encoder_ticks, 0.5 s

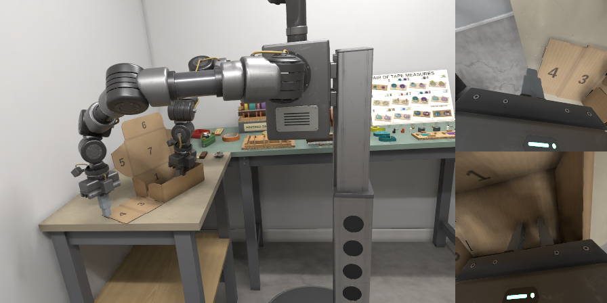R joints 94 -9 -121 87 -64 -4 26, 503 8 896, 18 -6 -98, -33 -94 0, 27. L joints 95 24 -126 65 -60 18 -65, 630 315 917, 0 0 -100, -32 -95 0, 0. Torso joints 799. Base. Camera -28 1085 1365, 28 -91 -30, -96 -27 -10
3117,1946,673,3038,1325,1998,2338,27,3131,2323,614,2790,1360,2252,1312,0,799,0,0,2048

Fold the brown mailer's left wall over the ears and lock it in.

3104,1943,664,3025,1332,1994,2331,27,3097,2306,611,2770,1378,2229,1318,0,798,0,0,2048
